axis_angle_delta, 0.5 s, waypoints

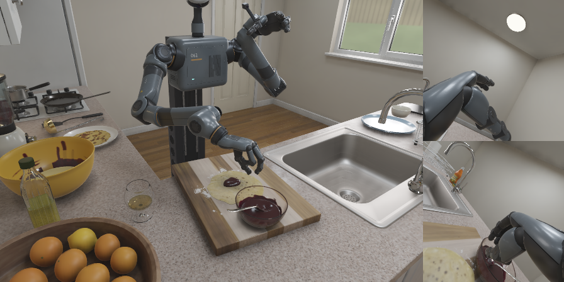R 748 -200 146, 43 18 -89, 75 48 46, 15, tips 17 31 124, 25 63 125, 6 63 124, -13 40 66. L 563 -29 549, 55 -81 -21, -81 -47 -36, 96, tips 17 13 122, 29 -106 124, 6 -107 125, -18 -107 121. Camera 1288 -695 602, -76 48 -45, 53 85 1

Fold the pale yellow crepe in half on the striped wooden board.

right position: -3.9 3.3 -3.5; rotation: -0.14 0.51 0.85 19.4; gripper: 1.5; thumb: 0.0 0.0 0.0; index: 0.0 0.0 0.0; middle: 0.0 -0.1 0.0; ring: 0.0 0.0 0.0
left position: 0.0 0.0 0.0
